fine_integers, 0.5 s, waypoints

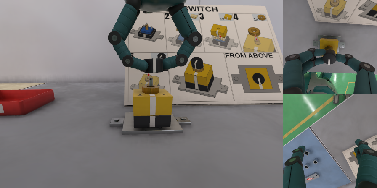R 489 -234 176, 0 0 -100, 0 100 0, 126, tips 0 -75 146, 12 74 147, -12 74 147. L 369 122 89, 0 0 -100, 50 -87 0, 21, tips 0 20 129, 12 -17 131, -12 -17 131. Base. Camera 172 43 105, 86 44 -24, 45 -89 0
48867,-23431,17592,4,31408,-8,12610,0,-7489,14559,1152,7364,14674,-1152,7364,14674,36911,12198,8922,-30342,-8070,4,2066,0,2030,12921,1152,-1749,13101,-1152,-1743,13100,0,0,0

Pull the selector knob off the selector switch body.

48879,-23446,17608,5,31405,-1,12610,0,-7487,14560,1152,7360,14675,-1152,7360,14675,41667,-1504,9081,-30329,-8074,29,603,0,123,11602,1151,123,12016,-1152,120,12017,16,-16,1
